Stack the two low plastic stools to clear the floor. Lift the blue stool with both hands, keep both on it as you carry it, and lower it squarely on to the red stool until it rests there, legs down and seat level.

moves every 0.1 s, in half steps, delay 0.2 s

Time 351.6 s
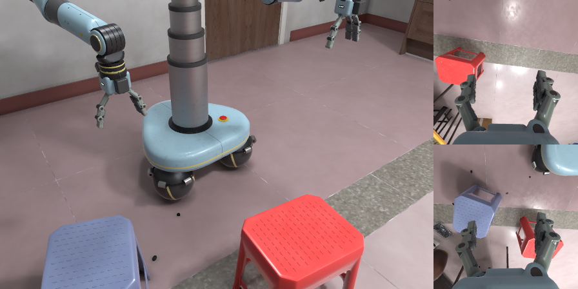C534 R429627468499600500577500564104e373549520 L596595534499600500577501564104e549564591

hold
R508508497498494493500 L515512498497500492500
R522522493495484482500 L539534495493502478500
R517546480488476474500 L549566493491506465500
R500568463481470470500 L545592491487512457500
R470582449473470473500 L525612496486520453500
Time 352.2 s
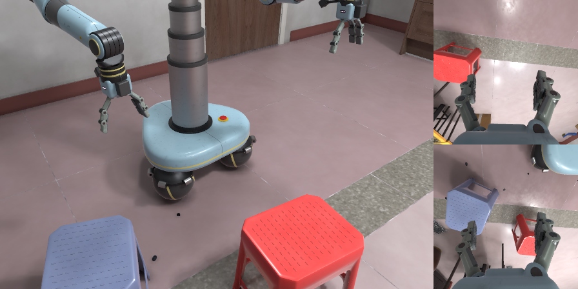C534 R432632466510599497570495572104e374550522 L602602533512599496577493563104e546566594

R440582442463474481500 L504620501487526451500
R417572440455478490500 L483614504487532451500
R406562441449480498500 L470598503487536451500
R407546448445480505500 L465574504488540453500
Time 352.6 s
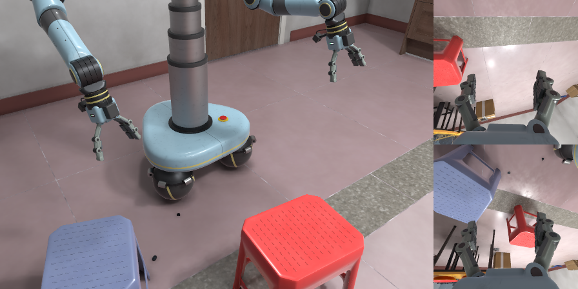C534 R422649455526594479554504584104e374551525 L605626532541590483582473551104e531572604

R418530454443482511500 L465554501490540454500
R440512466451486510500 L471530496492534461500
R466502481465492509500 L480514496493524472500
R481498488475496507500 L487504497495518482500
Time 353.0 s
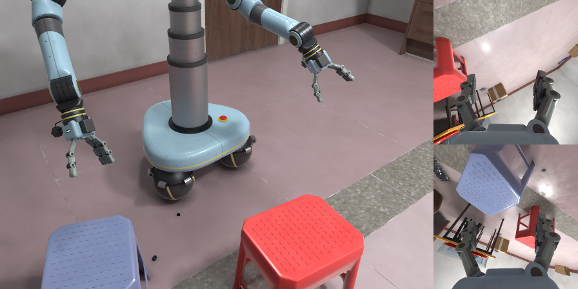C534 R406655445527582450542537583104e374553529 L598638532559572464580450532104e518574613

R488498492479496506500 L489502498496516486500
R490496494481496507500 L493500496496514486500
R492496493482494505500 L493500496496514486500
R491492489476496509500 L490498494496518483500
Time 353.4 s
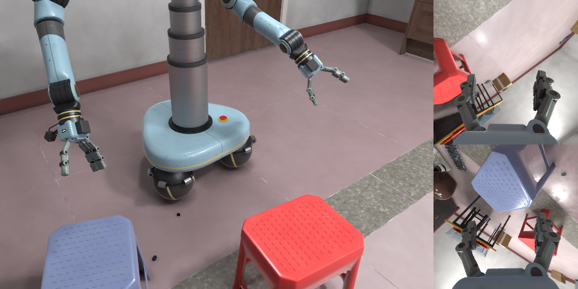C534 R403655443525575438536552577104e374554531 L596638531563563455577441524104e515574616

R492482488463496512500 L484492488494528473500
R495470490452496519500 L479486484492536466500
R500458497446500525500 L475480483491542462500
R510446504445504526500 L472474481492546461500
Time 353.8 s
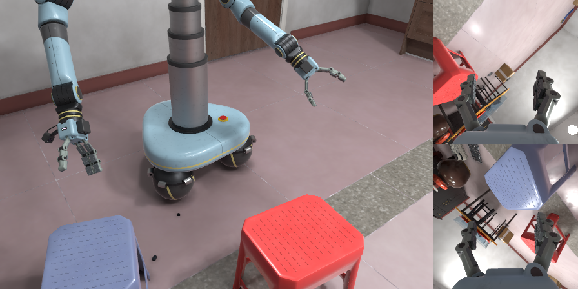C534 R401651441522560423528572564104e376556535 L593637529563550441569429513104e513575620

R516434512445512529500 L466474481491548462500
R518428519449518530500 L463474481492548464500
R516426527455524530500 L464472484492550464500
R509432532462528528500 L464474487492550464500
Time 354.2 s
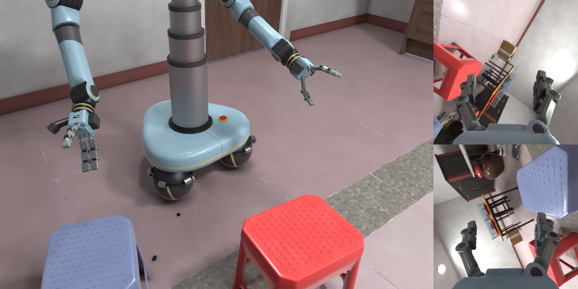C534 R404639443507531405513594531104e380560545 L587631525551530420549413498104e515575625

R495446533472528523500 L461474493492552466500
R486466528483524520500 L462476498494552468500
R488484516 L462480504495552469500
R496494505496504505500 L463484512495554469500
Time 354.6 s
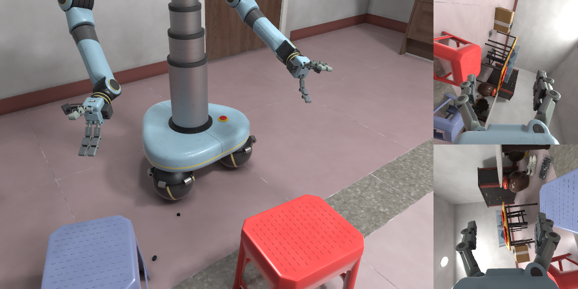C534 R404628450486511402499599511104e385563553 L579626523525516405523403490104e521575629

L465488522497554470500
L468492530498554472500
L470496537501554474500
L469502545503550479500
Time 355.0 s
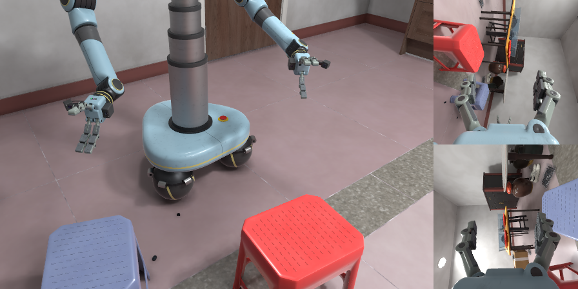C534 R403627450484509402497599510104e386563553 L572624526496512401501401488104e527574632

L468506546502544486500
L471506539502534491500
L483504522501518496500
hold
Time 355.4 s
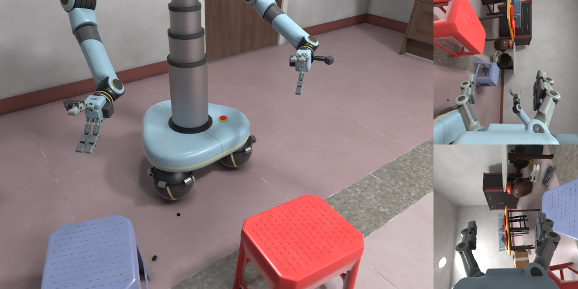C534 R403627450484509402497600509104e386563553 L564625536464516408482402490104e536573635

L500500500500502500500
hold
hold
hold
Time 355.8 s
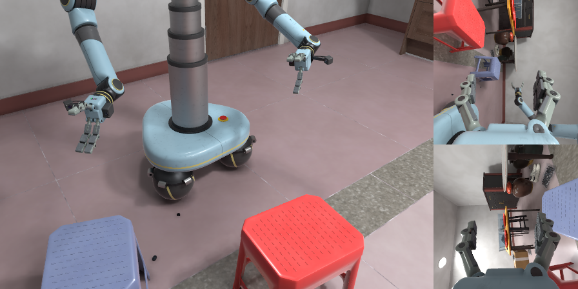C534 R403627450484509402497600509104e386563553 L564625537461517410481402490104e537573635

R500506500 L500504500
R499514502e500514500 L500514500e500514500
R499524502e500524500 L499524502e499526502
R499532502e497532500 L499532502e499536504
R500536500e500536497 L500538500e500540503
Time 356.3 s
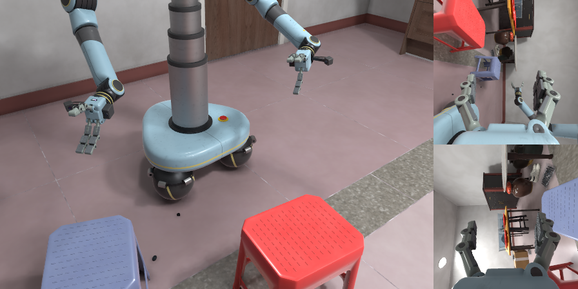C534 R403629450484509402497600510104e386566553 L563627537461517410481402490104e537575635

R500546500e503542497 L500548500e501544498
R500552500e508546494 L500554500e502546494
R502554501e510546495 L499554502e502544494
R499548502e505542497 L500546500502500501500e501544498
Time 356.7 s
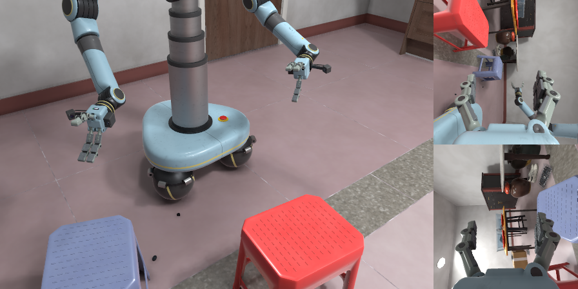C534 R403637451484509402497600510104e386572552 L563635537461517410481402490104e537582635

R499542502e500540497 L500542500e500544503
R500542500e498540499 L500542500e500544503
R500544500e500540497 L499544502e500544503
R500544500e501540496 L499546502e500544500
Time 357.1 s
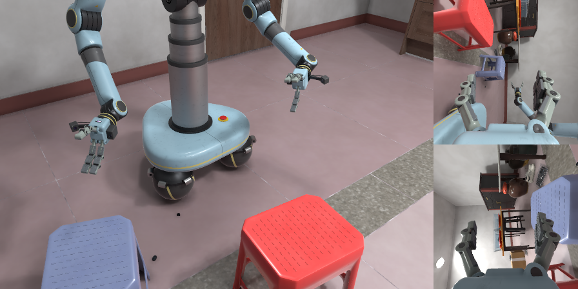C534 R403647451484509402497600509104e388581551 L563645537461517410482402489104e538591634

R500542500502500501500e500538497 L500544500e502544501
R500544500e500540497 L500544500e502544501
R499546502e503542497 L500544500e502544501
R499544502e503540497 L499544502e500544503
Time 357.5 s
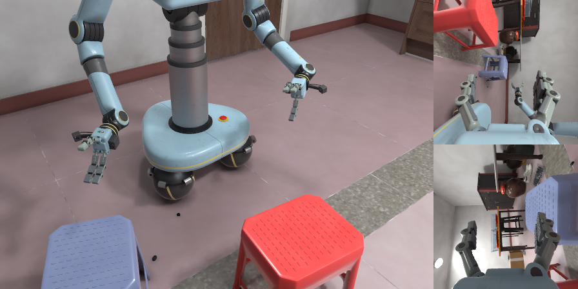C534 R403657451484509402497599510104e388591551 L563656537461517410482402489104e538603634

R499542502e500538497 L500540500e500542503
R500542500e503540497 L499544502e502542501
R500542500e503540497 L500542500e502542501
R500544500e504540495 L500544500e502542501
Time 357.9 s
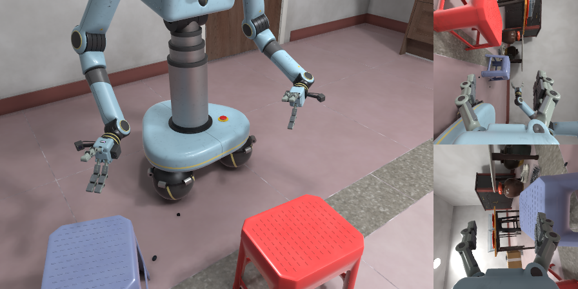C534 R403667451484510402497599510104e388599550 L563665537461517410482402489104e538612635

R500542500e501538496 L500540500e502542501
R500542500e503538497 L500542500e502542501
R500538500e500538497 L500540500e502542501
R500542500e504540495 L500544500e503542500
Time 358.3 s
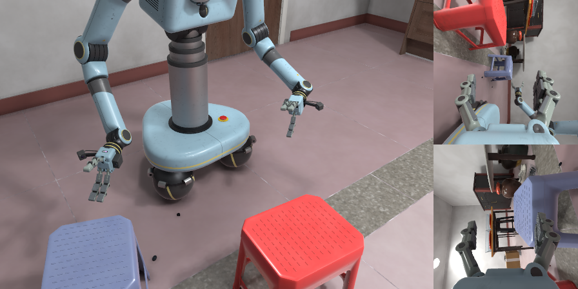C534 R403676451484510402497599510104e389608549 L563674537461517410482402489104e538620635

R500540500e503538497 L500540500e502542501
R500542500e504538495 L500542500e502542501
R500542500e504538495 L500542500e502542501
R500542500e504540495 L500542500e502542501
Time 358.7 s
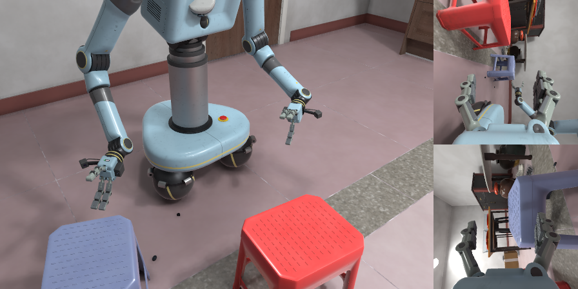C534 R403684451484509402497599510104e390616548 L563682537461517410482402489104e539629635

R500542500e504538495 L500540500e503542503
R501542498e505540494 L501542498e503542500
R501540498498500499500e505538494 L501540498e503542500
R501534498e501536496 L501534498e502540504
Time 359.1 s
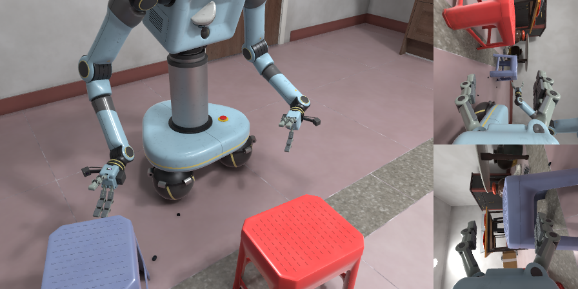C534 R403693451484510402497599510104e390624547 L563691537461518410482402489104e539638635

R501526498e494528498 L500524500498500499500e501536508
R501518498e497520497 L501516498e500526506
R501508498
L501500498
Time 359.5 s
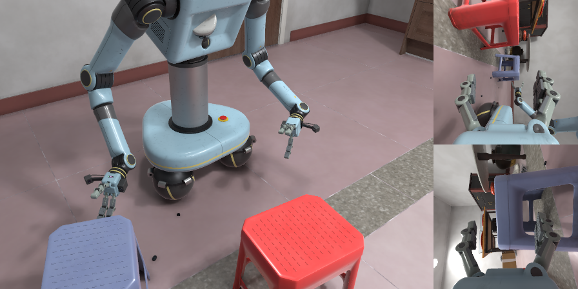C534 R403700450484509402497599510104e390630546 L563698537461517410481402489104e540645637

L500500500
hold
hold
R498502496
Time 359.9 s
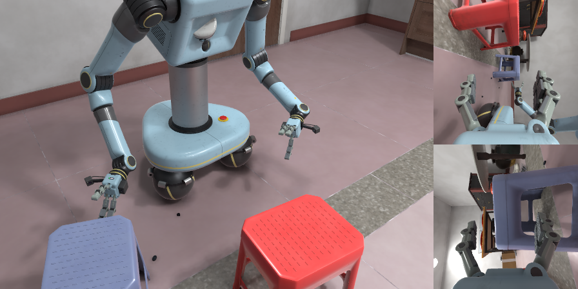C534 R403700450484509402497600509104e390630546 L564698537461517410481402490104e540645636

R495502472498500499500
R494504444
R489506424
R486508422
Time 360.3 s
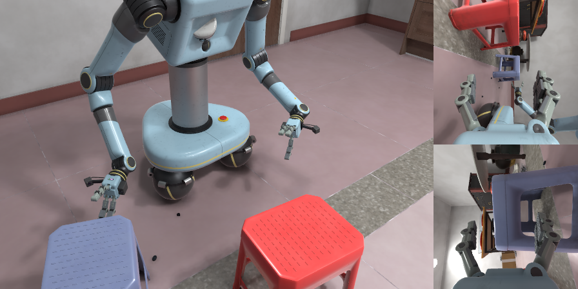C534 R403701446484508402498600509104e391631542 L564698537461517410481402490104e540645636

R489506431
R492504448
R495504472503500500500
hold
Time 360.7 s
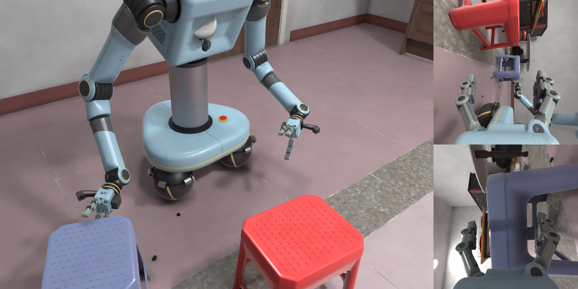C534 R400702431484508402498600508104e393634531 L564698537461517410481402490104e540645636

R500500500
R502500501500500500460
R500500500500500500460
R500500500500500500460
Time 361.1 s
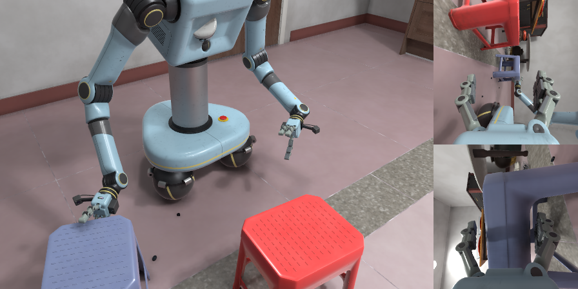C534 R400702429484509402498600509104e393634530 L564698537461517410481402490104e540645636

R500500500500500500464
hold
hold
hold
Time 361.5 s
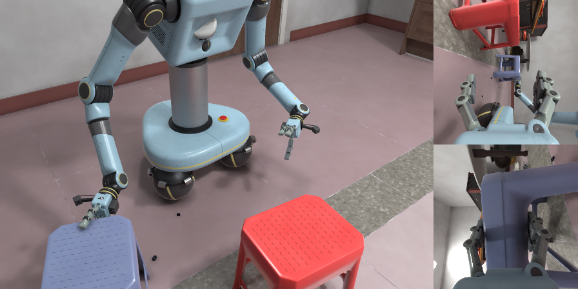C534 R400703429484508402498600509076e393634530 L564698537461517410481402490104e540645636

hold
R492498506506492500500
R481496513508484499500
R472496523509476502500
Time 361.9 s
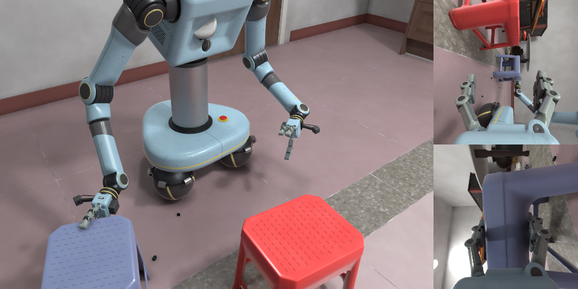C534 R400702429484507402498600507072e393634530 L564698537461517410481402490104e540645636

R468500530507472501500
R468502539506468502500
R472502544506464502500
R479502548505462504500
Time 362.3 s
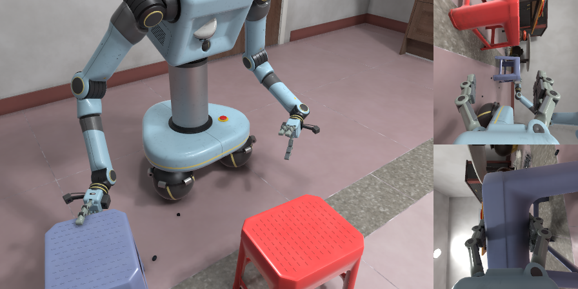C534 R395701434502508400496600508071e385628531 L564698537461517410481402490104e540645636

R486502549505460504500
R496500547505460507500
R504502546505460507500
R513502546503460505500
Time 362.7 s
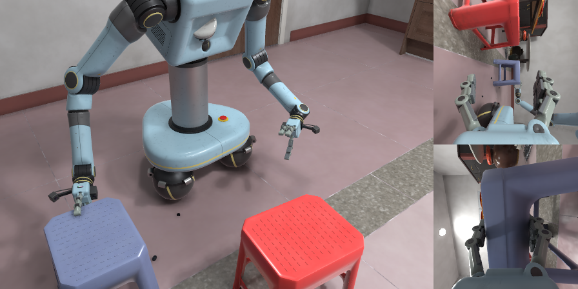C534 R391701443526508404495600507071e382625532 L564698537461517410481402490104e540645636

R518504543502460507500
R527502539502460507500
R533502535502458507500
R539502532502458507500
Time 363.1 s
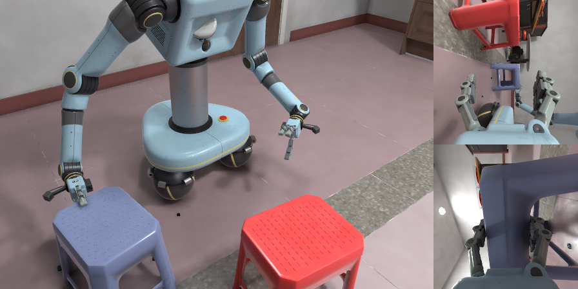C534 R394701454555508417493600506070e382625529 L564698537461517410481402490104e540645636

R546500527501458508500
R554500523499460507500
R561502519499460507500
R566502516499458507500
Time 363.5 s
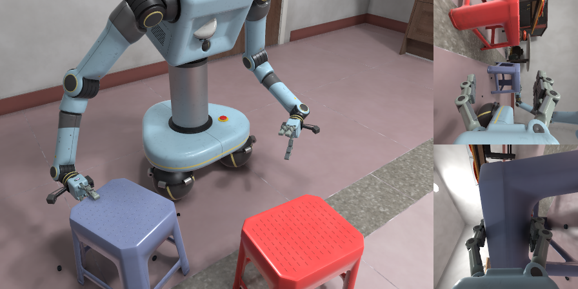C534 R403701460576509436492600504069e383626525 L564698537461517410481402490104e540645636

R572502512498458506500
R578502508498458506500
R587500504498460506500
R597500502496460507500
